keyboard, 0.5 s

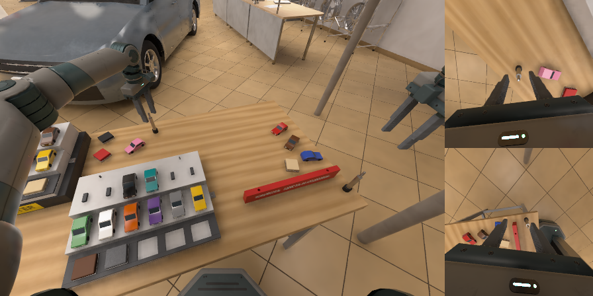R 517 361 369, -1 100 0, 1 0 -100, 64. L -334 487 637, 0 100 0, -26 0 -97, 56. Base. Head 0 48. Camera 594, 0 75 67, 100 0 0

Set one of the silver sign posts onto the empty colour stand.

L> f38
